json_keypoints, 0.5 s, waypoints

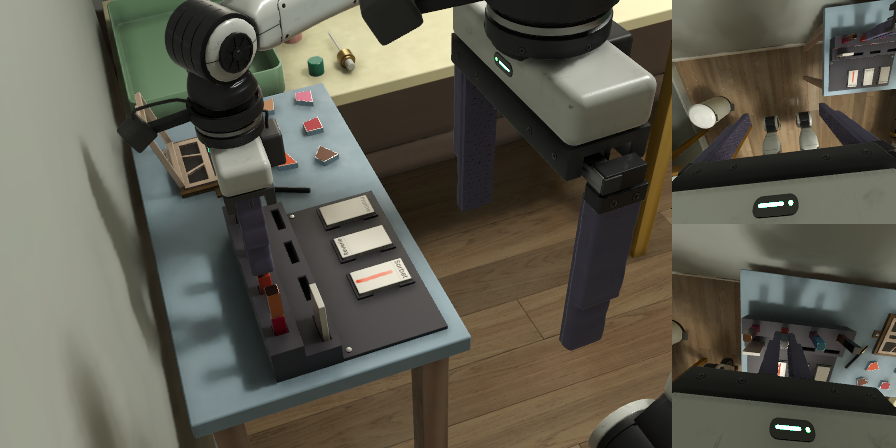R 576 -310 99, 0 1 -100, -6 -100 -1, 13. L 440 -18 311, 0 0 -100, 0 -100 0, 128. Base. Camera 652 300 691, -19 -71 -68, -94 34 -9
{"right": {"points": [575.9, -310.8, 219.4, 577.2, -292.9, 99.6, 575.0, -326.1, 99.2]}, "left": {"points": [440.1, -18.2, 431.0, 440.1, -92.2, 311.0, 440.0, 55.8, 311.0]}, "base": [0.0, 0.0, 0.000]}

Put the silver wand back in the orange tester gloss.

{"right": {"points": [576.0, -310.6, 217.9, 575.4, -296.1, 97.9, 576.3, -324.5, 97.9]}, "left": {"points": [440.0, -18.3, 431.0, 440.1, -92.3, 311.0, 440.0, 55.7, 311.0]}, "base": [-0.1, 0.0, 0.000]}
